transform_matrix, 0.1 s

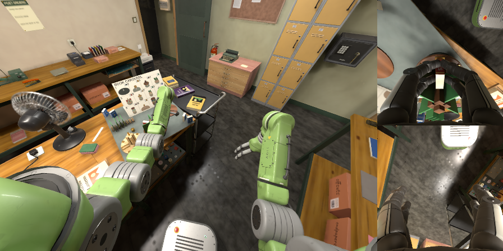R 469 -247 210, 0 0 -100, 0 100 0, 126, tips 18 -74 147, 18 74 147, -18 74 147, -18 -74 147. L 661 284 147, -2 18 -98, -100 -5 2, 0, tips 19 7 146, 18 -6 146, -18 -15 146, -18 15 146. Base. Head 10 48. Camera 112 14 792, 66 12 -75, 17 -98 0
right matrix: -1.000 0.000 -0.001 0.469 0.000 1.000 0.000 -0.247 0.001 0.000 -1.000 0.210; gripper: 0.126; thumb: 0.018 -0.074 0.147; index: 0.018 0.074 0.147; middle: -0.018 0.074 0.147; ring: -0.018 -0.074 0.147
left matrix: 0.047 -0.999 -0.024 0.661 -0.982 -0.051 0.183 0.284 -0.184 0.015 -0.983 0.147; gripper: 0.000; thumb: 0.019 0.007 0.146; index: 0.018 -0.006 0.146; middle: -0.018 -0.015 0.146; ring: -0.018 0.015 0.146
base: 0.000 0.000 0.000
head: 0.174 0.839

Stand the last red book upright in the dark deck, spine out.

right matrix: -1.000 0.000 -0.002 0.469 0.000 1.000 0.000 -0.247 0.002 0.000 -1.000 0.210
left matrix: 0.047 -0.999 -0.026 0.661 -0.982 -0.051 0.181 0.284 -0.182 0.017 -0.983 0.146; gripper: 0.013; thumb: 0.019 0.017 0.147; index: 0.018 -0.017 0.147; middle: -0.018 -0.018 0.147; ring: -0.018 0.018 0.147
